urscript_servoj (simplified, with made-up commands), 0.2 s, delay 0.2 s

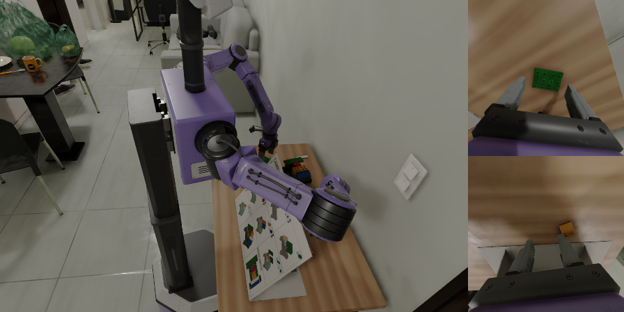R joints 104 63 44 112 -69 -73 -111, 390 -303 82, -16 2 -99, -7 -100 -1, 48. L joints 94 37 49 110 -84 -62 36, 411 152 45, 0 0 -100, 83 56 0, 80. Torso joints 805. Base. Camera -88 -759 934, 25 71 -66, 95 -31 3
right: servoj([1.8149, 1.1036, 0.7640, 1.9624, -1.1968, -1.2780, -1.9361])
right: rq_move(125)
left: servoj([1.6427, 0.6384, 0.8611, 1.9131, -1.4715, -1.0791, 0.6342])
left: rq_move(39)
set_torso([0.805])
set_base([0.000, 0.000, 0.0000])

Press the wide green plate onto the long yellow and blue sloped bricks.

right: servoj([1.7331, 1.1811, 0.7446, 1.8991, -1.2810, -1.2645, -2.2404])
left: servoj([1.6422, 0.6384, 0.8610, 1.9118, -1.4716, -1.0787, 0.6331])
set_base([0.000, 0.000, 0.0006])
